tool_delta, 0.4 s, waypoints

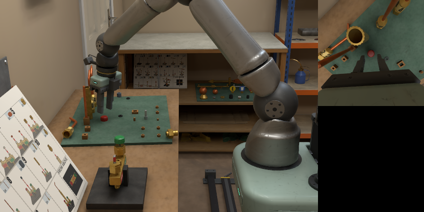R -193 492 1330, -11 99 7, 54 1 84, 37. Base. Camera 549, -1 35 94, 100 2 0

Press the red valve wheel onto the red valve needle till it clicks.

R501500509500501500500
